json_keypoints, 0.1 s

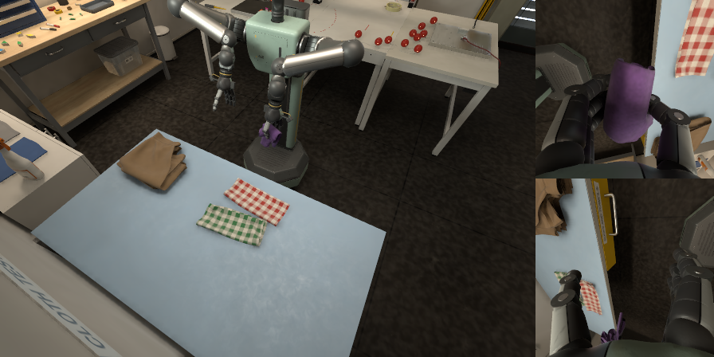R 461 -111 984, 38 0 -93, -93 -1 -38, 126, tips 0 -76 145, 23 74 146, 0 74 147, -23 74 146. L 528 208 974, 17 -3 -99, 97 -18 17, 24, tips 0 26 144, 23 -16 147, 0 -16 146, -23 -16 147. Base. Camera 1345 612 1824, -53 -28 -80, -46 89 0
{"right": {"points": [415.9, -111.0, 1095.2, 528.8, -110.0, 1011.6, 393.5, -111.2, 956.5], "thumb": [0.0, -75.6, 144.7], "index": [23.0, 74.3, 146.2], "middle": [0.0, 73.8, 147.1], "ring": [-23.0, 74.3, 146.2]}, "left": {"points": [507.9, 211.4, 1092.4, 549.4, 204.5, 977.9, 507.2, 212.1, 970.4], "thumb": [0.0, 25.6, 144.4], "index": [23.0, -15.8, 146.8], "middle": [0.0, -15.7, 146.5], "ring": [-23.0, -16.1, 146.9]}, "base": [0.0, 0.0, 0.000]}

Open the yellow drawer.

{"right": {"points": [416.9, -110.2, 1094.7, 529.7, -109.3, 1011.0, 394.5, -110.6, 956.1], "thumb": [0.0, -76.7, 144.6], "index": [23.0, 74.5, 146.2], "middle": [0.0, 73.9, 146.5], "ring": [-23.0, 74.4, 146.2]}, "left": {"points": [508.9, 212.3, 1091.6, 549.4, 205.3, 976.9, 508.9, 212.6, 969.8], "thumb": [0.0, 24.8, 144.1], "index": [23.0, -15.3, 146.8], "middle": [0.0, -15.2, 145.5], "ring": [-23.0, -15.6, 146.9]}, "base": [-32.3, -26.8, -0.016]}
